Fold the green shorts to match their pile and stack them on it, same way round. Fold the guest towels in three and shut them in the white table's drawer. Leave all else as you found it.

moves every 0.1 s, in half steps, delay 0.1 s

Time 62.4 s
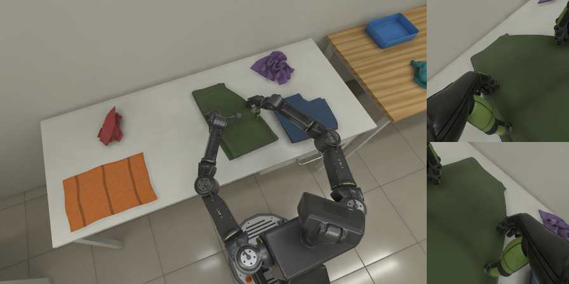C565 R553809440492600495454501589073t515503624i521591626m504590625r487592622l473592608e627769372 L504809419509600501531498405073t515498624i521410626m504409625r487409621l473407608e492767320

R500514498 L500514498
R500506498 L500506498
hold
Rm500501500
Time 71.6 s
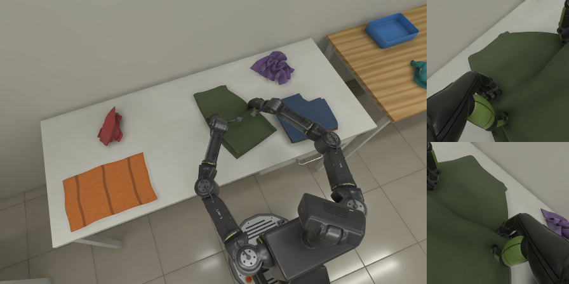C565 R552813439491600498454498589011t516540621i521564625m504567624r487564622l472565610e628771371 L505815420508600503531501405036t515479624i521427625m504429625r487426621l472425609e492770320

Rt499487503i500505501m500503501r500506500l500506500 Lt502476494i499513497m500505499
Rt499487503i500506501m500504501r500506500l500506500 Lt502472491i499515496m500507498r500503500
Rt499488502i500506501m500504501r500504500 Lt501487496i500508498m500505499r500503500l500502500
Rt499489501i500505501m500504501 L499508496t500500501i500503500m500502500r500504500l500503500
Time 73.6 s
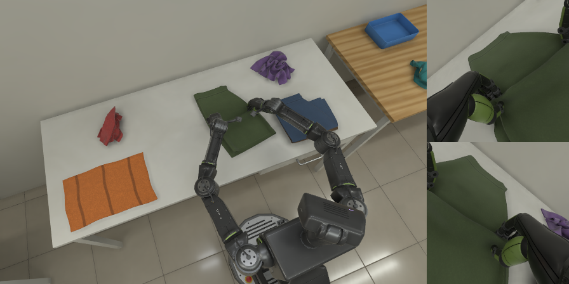C565 R552813440491600497454498589007t516540621i521560624m504563624r487560622l472561610e628771371 L505815420508600503531501405004t517457620i521439624m504437624r487438622l472436609e492771320

Rt504529484i499481493m500490497r500498500l500499500 Lt503473484i499519493m500509497r500503500l500503500
Rt504529484i499480492m500490496l500498500 Lt504472484i499520492m500510497
Rr500498500 L497510496i499521492r500503499
R504508497t505530483i500479491m501489496r500497499l500498500 Ll500501500
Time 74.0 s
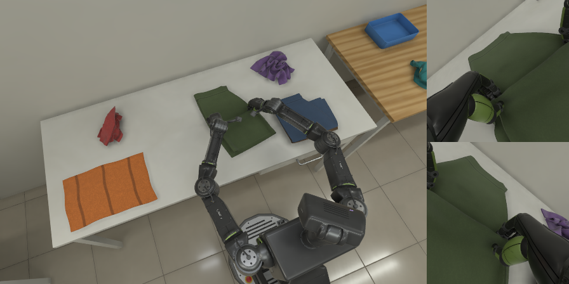C565 R552813439491600497454498589003t515543621i519560625m504561624r487559622l472560610e628771371 L505815420508600503531501405003t517456621i521438624m504438624r487440622l472439609e492771320

R504508499i501478491l500498500 Lt504471483m501511496r500503500l500502500
Rm501489496 Li497522491
Ri502477491r500498500l500499500 L497510494
Rt506530482l500499500
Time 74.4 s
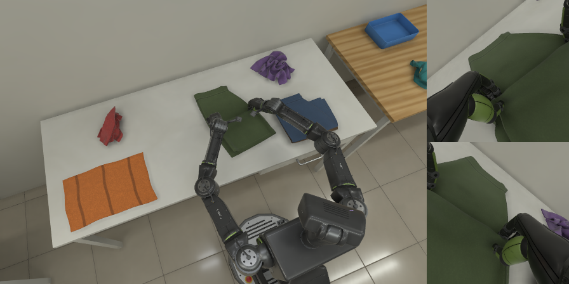C565 R552813439491600497453498588002t514543621i516560625m504560624r487557622l472558610e628771371 L505815420508600503531501405002t517456621i519438625m504438624r487441622l472441609e492771320

Rt506531482m501489496r500498500
Rl500499500
Ri503477490 L497508494
R504508499i503476490m500488495r501498499l500499500
Rt505532482
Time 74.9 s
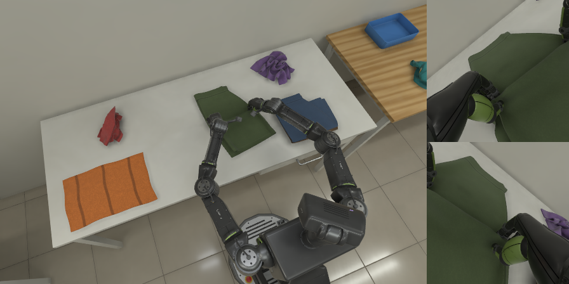C565 R552813440491600497454498589002t517543621i521560625m505560625r487556622l472557610e628771371 L505815420508600503530501405002t517455621i517438624m504438624r487441622l472441609e492771320

Rt504532481r500498500 L497510496
Rr500498500l501499500
Ri499475489r500497500
hold
Rt504533481
Rm501488495
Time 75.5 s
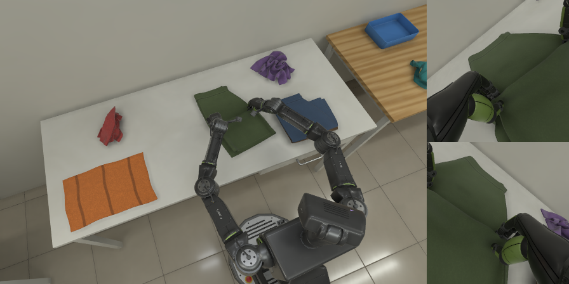C565 R552813440491600497454498589002t518543622i523560626m504559625r487554622l473555610e628771371 L505815420508600503531501405002t517455621i517438624m504438624r487441622l472441609e492771320

R501506496 L497506494
R501502496t503533480l500499500 L497502496
R502496498m500487494 L495496497i503523491
R502488498 L497486496r500502499
R502478498 L497476496t503471483m501511496l500501500
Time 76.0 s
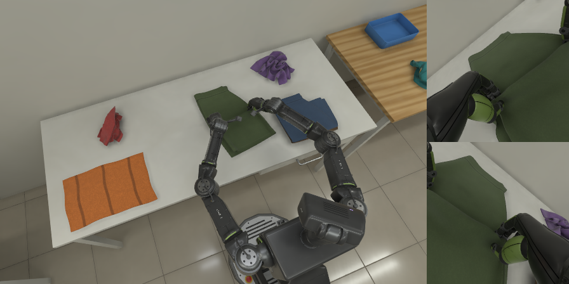C565 R552812440492600497454499589002t518543622i523560626m505560625r487554622l473554610e628771371 L505814420508600502531500405001t519455621i522439625m504439624r487442622l472441609e492770320

R499470496 L499468496r500502500
R499468496 L501466496t501470482
R502470498 L501468496m500510496l501501500
R502472498 L500470498i494523491
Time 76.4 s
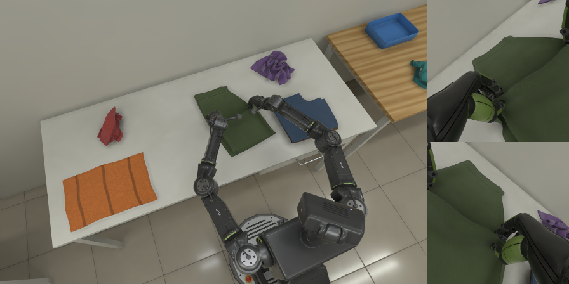C565 R552807439492600497454499589002t518543622i523559626m505560625r487553622l473554610e628769372 L505808419508600502531500405001t520455621i526439625m504440624r487444622l472442609e491768320

R500474498 L500470498t501470482r500501499
R500476498 L500476498t501470482m501510496l500501500
R500482498 L499482496t501470482i492524490r500502500l500502500
R500488498 L499488496t501470482m501509496
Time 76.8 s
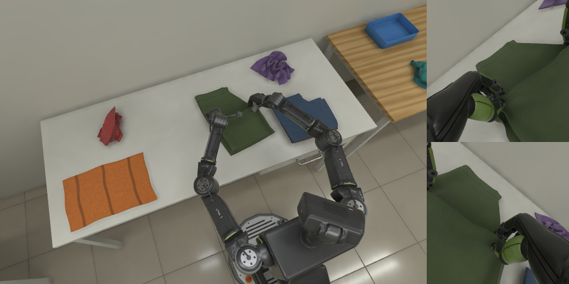C565 R553803439492600497454499589002t518543622i523559626m505560625r487553622l473554610e628767372 L505804420508600502531500405000t520454621i528439626m504443624r487445621l473443609e492765320

Lt501470482i494525489
Li498527489
hold
Lt502470481i498528488r500501500
Lm501510496l500501500
R500492498 L499492496
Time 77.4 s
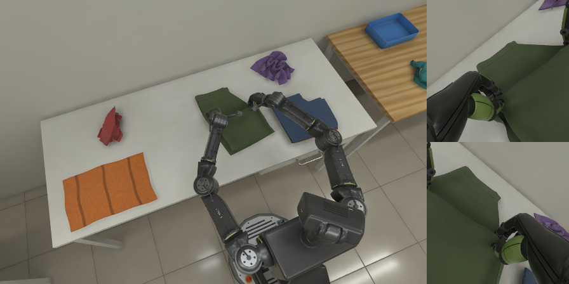C565 R552802440492600497454499589002t518543622i523559626m505560625r487553622l473554610e628766372 L505803419508600502531500405000t518453621i521437626m504443624r487447622l473445609e491765320

R501486496502500502500 L499486496502500502500
R501476496504500501500 L499476496504500501500
R501468496507500503500 L499468496507500503500
R499460496509500502500 L499460496509500502500
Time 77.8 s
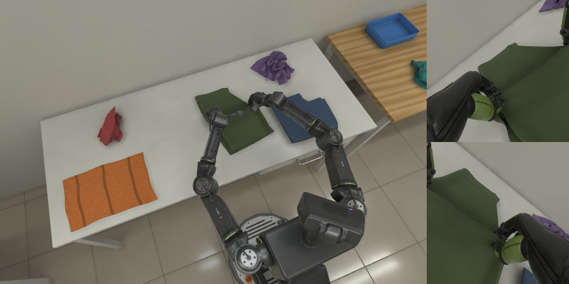C565 R552800439491600498454498589002t518543622i523559626m505560625r487553622l473554610e628765372 L505800419508600504531501405000t518453621i520437626m504444624r487447622l473446609e491764320

R502456498509500502500 L501456496511500502500
R501452496509500504500 L501454496511500502500
R501454496509500504500 L499454496509500504500
R501454496511500502500e508480501 L499454496509500504500e493478493
